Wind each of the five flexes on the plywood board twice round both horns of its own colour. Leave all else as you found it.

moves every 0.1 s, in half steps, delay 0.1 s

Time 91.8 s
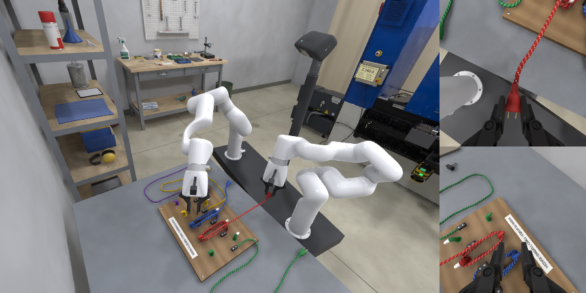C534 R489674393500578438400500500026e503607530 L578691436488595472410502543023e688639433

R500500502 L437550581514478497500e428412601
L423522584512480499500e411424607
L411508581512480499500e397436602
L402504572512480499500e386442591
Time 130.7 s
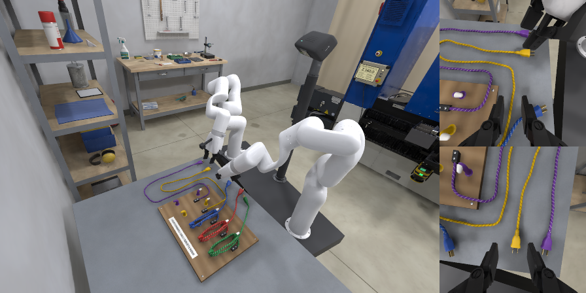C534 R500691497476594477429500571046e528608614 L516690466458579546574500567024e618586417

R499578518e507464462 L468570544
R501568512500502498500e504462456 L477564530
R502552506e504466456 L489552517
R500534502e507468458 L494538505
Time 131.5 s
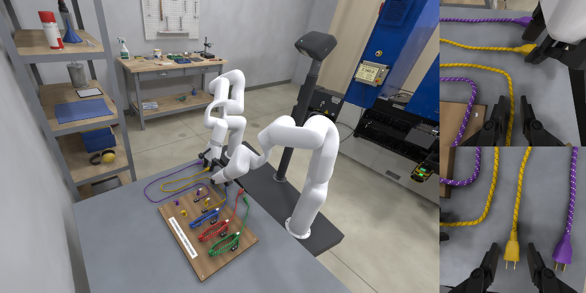C534 R500707500478595478430500572046e530598601 L511707473459579546575500566024e599589427

hold
R500500500500500500460 L502500500500500500476
R500500500500500500460
R500500500500500500460
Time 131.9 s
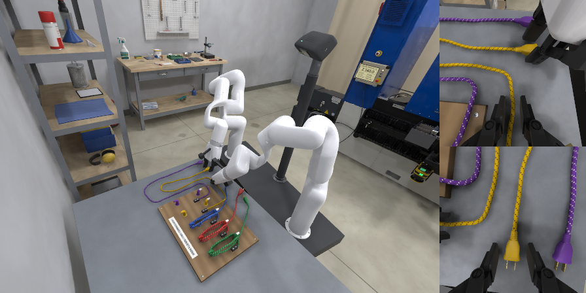C534 R500707500478595478430500572033e530598601 L511707473459579546575500566010e599589427

R500500500500500500467 L500500500
hold
R500480500
R498448500
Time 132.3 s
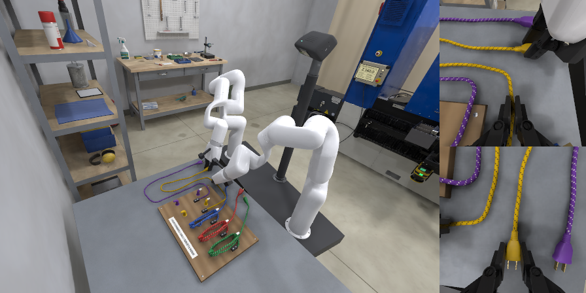C534 R500706500478595478430500572023e530599603 L511707473459579546575500566006e599589427

R490416501498502504500
R484396501496506506500
R474390500496510506500e512550551
R466390501496510506500e510530529
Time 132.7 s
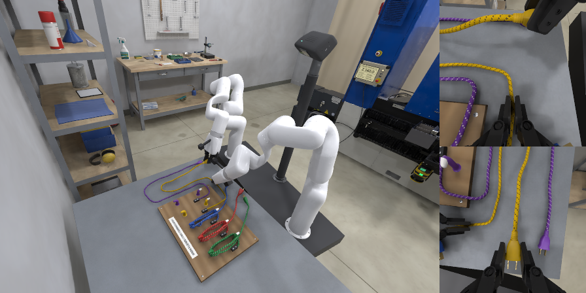C534 R497687500474594476433500574023e532612618 L511707473459579546575500566006e599589427

R458390501495510508500e509518517
R454394502495510508500e503510508 L500500500
R452394500495510508500e502500500
R450392500493510509500e502492494
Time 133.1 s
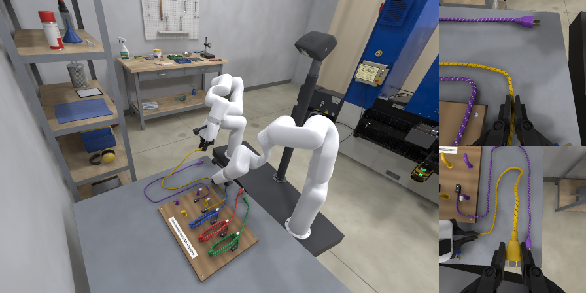C534 R488665501468591474438500578023e533614620 L511707473459579546575500566006e599589427

R450394502493510509500e505486490
R448396504495510508500
R450396504495510508500
R450398500495510510500
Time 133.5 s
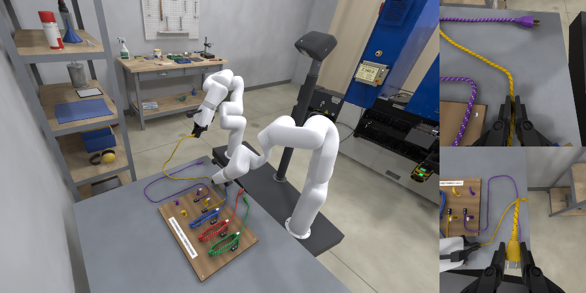C534 R478644501461588473443500582023e533611618 L511707473459579546575500566006e599589427

R450396502495510510500
R450398502495510510500e504470472
R450396502495510510500e506470470
R452398502495510510500e505470466
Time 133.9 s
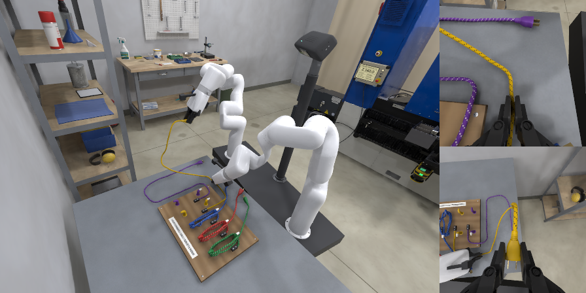C534 R468623502453584473449500586023e533606612 L511707473459579546575500566006e599589427

R450396502495510510500e501470464 L494494504
R450396502495510510500e499470462 L485482511
R450398502495510510500e499468458 L470468520500498500500
R450398504495510510500 L460460527
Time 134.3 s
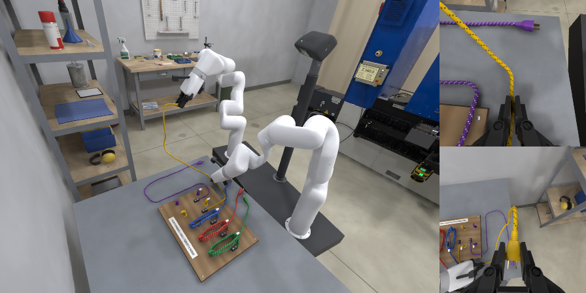C534 R457602502447580473455500589023e533599604 L508704475459579546575500566006e599589427

R450396504495510512500 L451460534500498500500
R450396502495510512500 L445462538500498500500
R454402502497510510500 L447468538500496502500
R456408502497510510500 L453474532
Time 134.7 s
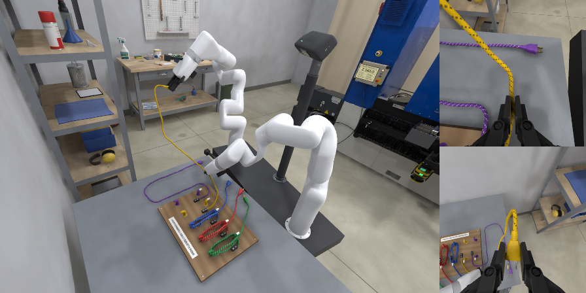C534 R447581503440576475461500592023e532593593 L497696482458579545574500568006e596590429

R470434502497506508500 L470486522
R484466501
L498498504
hold
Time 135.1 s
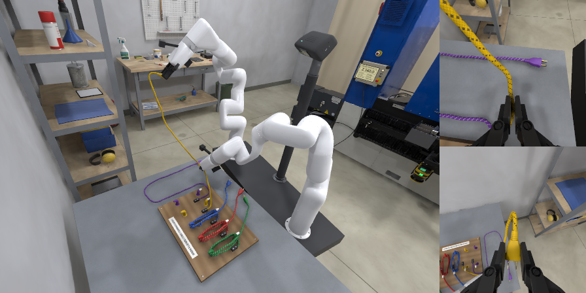C534 R443572503437574476464500593023e531591587 L493694484458579545573501568006e594591430

L500500502
hold
hold
hold
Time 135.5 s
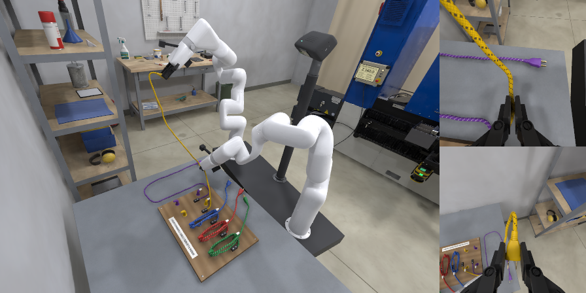C534 R443572503437573475464500593023e531591588 L493694485458579545573501568006e594591430

hold
hold
L485472489500496498500
L468444475500492498500
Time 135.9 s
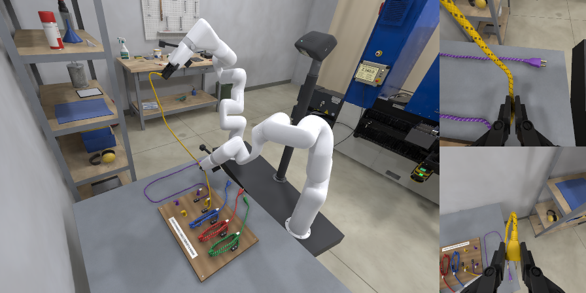C534 R443572503437573475464500593023e531591588 L493693484458579544573500569006e595591429

R498500498 L449420456502488500500
R498500496 L446426447502488500500
R498500496 L433430436502484502500
R498498496 L428442426500482500500
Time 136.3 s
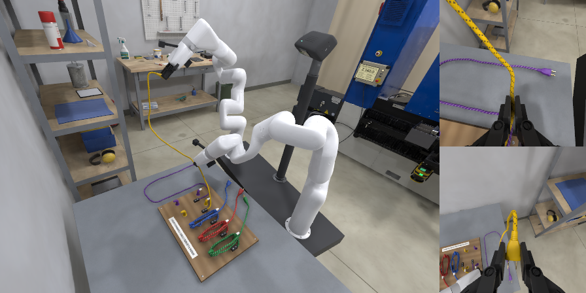C534 R443572502437573475464500593023e531591587 L481677474453578541566500575006e598589425

R496500496 L428466418500480500500
R496500496 L425476410500480500500
R496500496 L433494406500480500500
R496498496 L438500399500478502500
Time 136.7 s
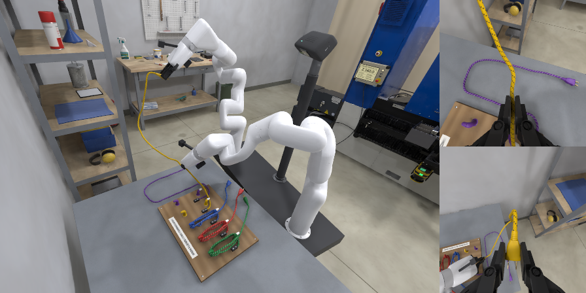C534 R442572501437573475464500593023e531591586 L467672456449579534555500584006e593590424

R496498496500498502500 L452508394500478502500
R498500494e506498496 L463514393500480500500
L473522389500480500500
R500502494 L481534390500480500500e476510496
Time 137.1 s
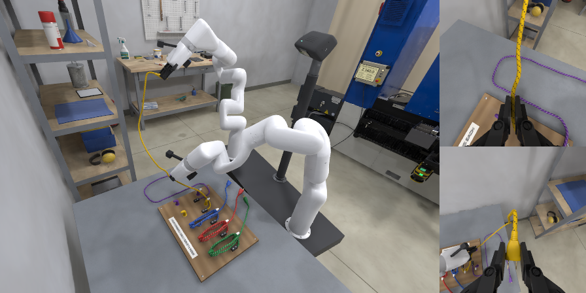C534 R442572501436573475463500593023e532590586 L459675434444579526542500591006e588592422

R501508492500498500500 L488550399500482500500
R501518488 L491560415500484500500
R503530482500496500500 L491572437498488500500
R506538476500494500500 L491580457498492502500
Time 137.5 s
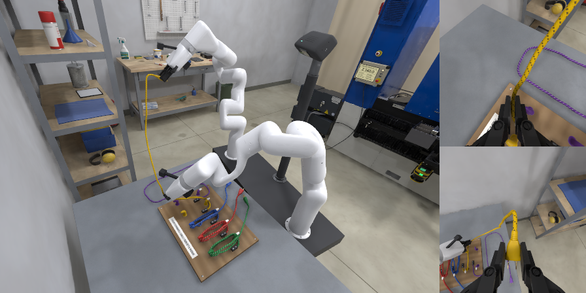C534 R442576498437573474462500592023e531591587 L457687416442579520531500595006e581596421

R508542475498494500500 L495580467498494502500
R508542473498494500500 L503568466500492502500
R510540473500492502500 L516546455500492500500
R510538473500492502500 L530526448500490500500
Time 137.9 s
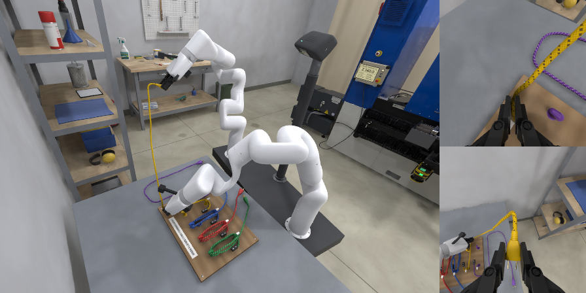C534 R444584492438573471457500590023e530592590 L457701409441579517527500596006e574600419

R512530479 L543508445500490500500
R511518487498496500500 L554500456500492500500
R511510493 L563494471498494500500
R506500498500498500500 L565490489
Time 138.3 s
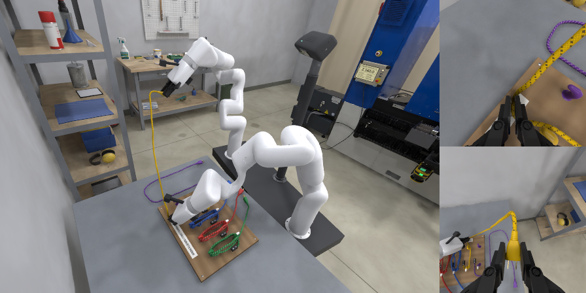C534 R446589489439573468454500589023e530593592 L467701401439578513521500598006e580596415

R504492504 L559478511498502500500
R503484510500502500500 L552470526500504498500
R501474518500504500500 L542468546500508498500
R496472522500506500500 L534478555500512498500
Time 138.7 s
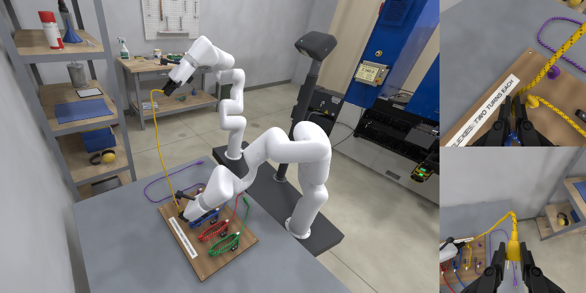C534 R447586491439573469455500589023e530593592 L478695406439578514523500597006e591591416

R492470521500506500500 L513484557500514498500
R494470522500506500500 L495488556500512498540
R498474522e511496493 L489494537500508498540
R504476524500504500500 L493496517500504500540
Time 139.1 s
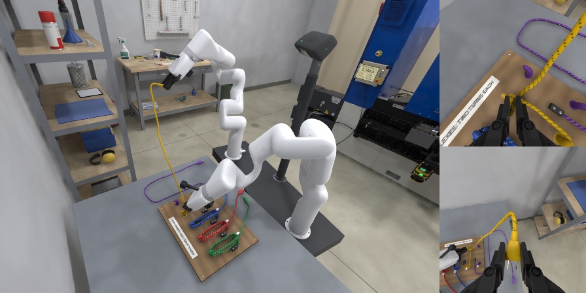C534 R446580496438573471458500591023e531592590 L479693416441579519531500595022e593590417

R508470531500506500500 L495488508500504502534
R509466539502508500500 L493474515500506502500
R511466537500508500500 L488452527498510504500
R510474527 L481438537495514508500
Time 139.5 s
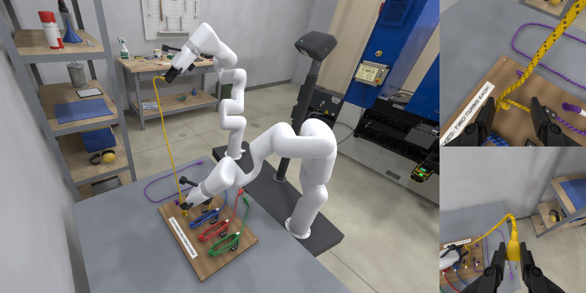C534 R448574502437573474462500592023e533592591 L477688419441578521535502594056e596589417

R503484516 L478424546495520510500
R499492508500502500500 L476416552495522510500
R498498502 L474408552495522512500
L476410554495522512500
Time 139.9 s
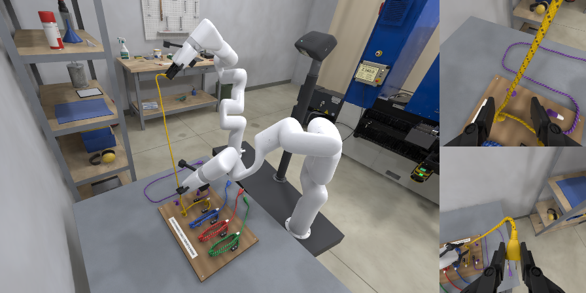C534 R448573504438574475463500593023e533592590 L472671429439575526547508588056e601588417

L475410556495524512500
L473408558497524512500
L473412556497522510500
L471414558497522510500
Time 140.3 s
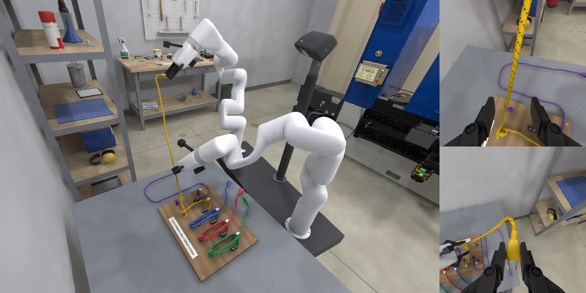C534 R448572504437574475463500593023e533592590 L467653440438571534560515579056e604587418

L467416562497522512500
L463422563499520512500
L459430565499514508500
L455440563
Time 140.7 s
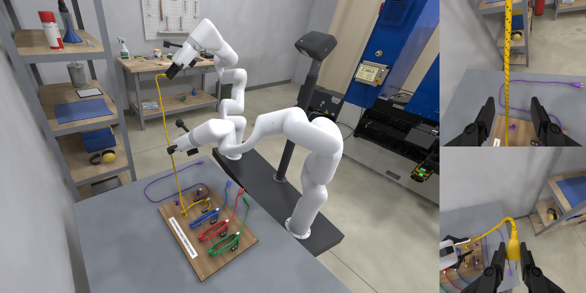C534 R448572504437574475463500593023e533592590 L459637453438567541569521570056e599588419

L459454555
L468468544
L480484522
hold
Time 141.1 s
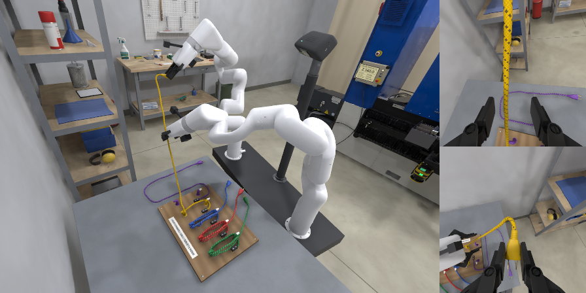C534 R448572504437574475463500593023e533592590 L452630462438567541569521569056e593590421

L500498502
hold
hold
L500500500500500500460
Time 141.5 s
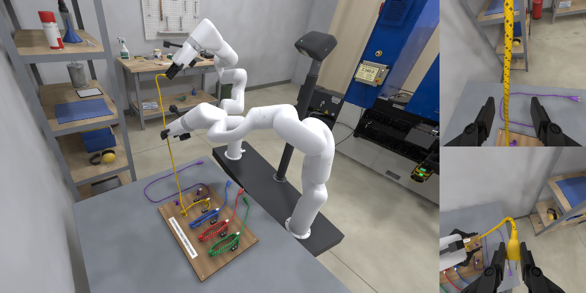C534 R448572504437574475463500593023e533592590 L452630462438567541569521569056e593590421

L500500500500500500460
L500500500500500500460
L500502500500500500460
hold
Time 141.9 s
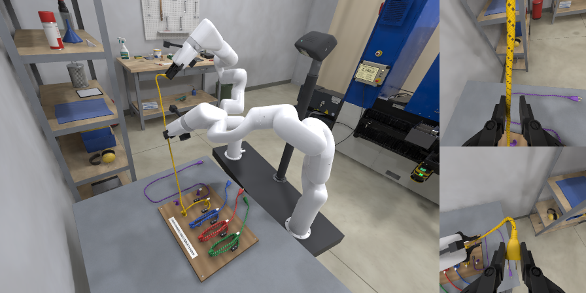C534 R448572504437574475463500593023e533592590 L452630462438567541569521569006e593590421

L500500500
R502504498 L520500504500500498500
R504512494500498502500 L551500512502500496500
R511526489500496502500 L591500521502502494500
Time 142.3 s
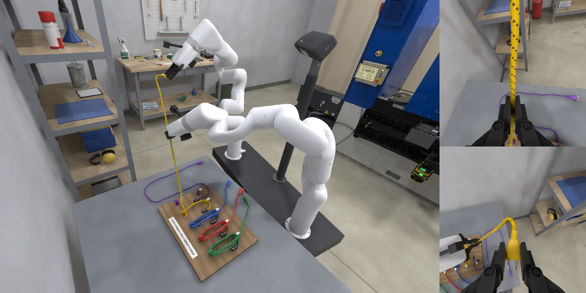C534 R448574504437574475462500593023e533592591 L457629463439567542569520569006e596589421

R519542485500494500500 L616506527503504492500
R532564476500492500500 L638508525503504492500
R547576468500486500500 L651512524503506490500e619492463
R563588465500482498500 L657522517503506488500e622502456
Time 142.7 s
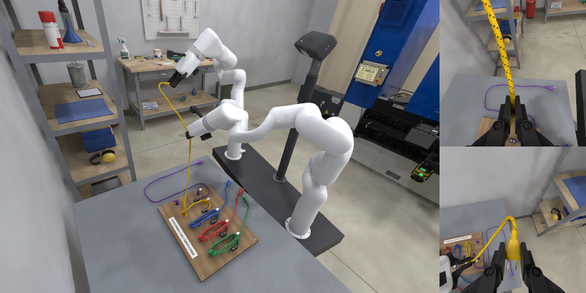C534 R454585499439574471457500590023e533596599 L483631468443569545572515568006e618586416

R579594466500478498500 L656538505503504486500
R595598466502476496500e500536550 L653554494503504486500
R601600466505474492500e495532540 L646568486501502486500
R603598462507472491500e487528531 L637578471499500486500
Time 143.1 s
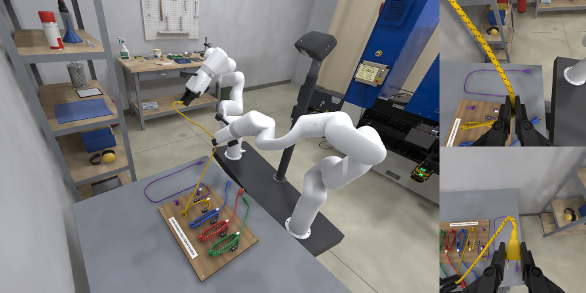C534 R473605492446576463443500582023e532603609 L514642467450573547574508567006e643590407

R604602460507468491500e478528526 L630586458499496484500
R602604454504466494500e474524520 L621596446496494480500
R596608454502468496500e475522514 L609604439488492477500
R588612455500470498500e475518510 L597616442480492474500
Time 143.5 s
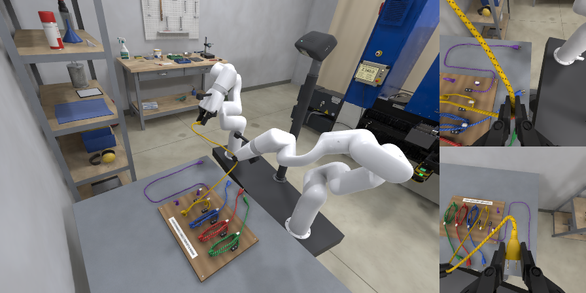C534 R493626483459579455426499567023e528608613 L539661457457580542572501570006e665604402

R579616462500472498500e477514506 L582628450476496474500
R564614477502478498500e485512507 L562644473480502476500
R545602496502486496500e493514509 L538650507491508487500
R519574512502494496500e499514514 L514622529500510498500
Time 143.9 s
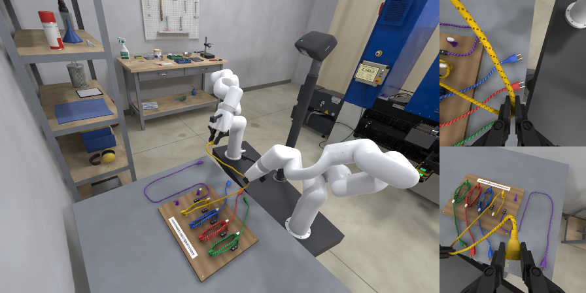C534 R507649478466580451417499555023e525610614 L552689452470590532572499569006e665604402

R498540522502502496500e505516516 L495570540507510507500
R486508523502506498500e507514515 L482520545513510511500
R480502524504510498500 L476506546513508511500
R480502526504510498500 L474502548513508511500
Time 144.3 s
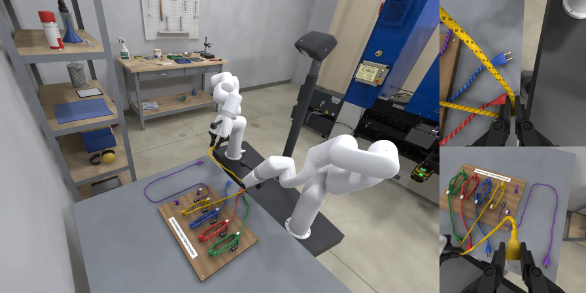C534 R506654483467582453418500558023e526613617 L549698460467585540577499564006e642592396

R482502525502510498500 L474502546513508511500
R476498528502512498500 L466504551511508511500
R459492535502518498500 L447504562507506507500
R444482542502522498500 L428502576504506504500
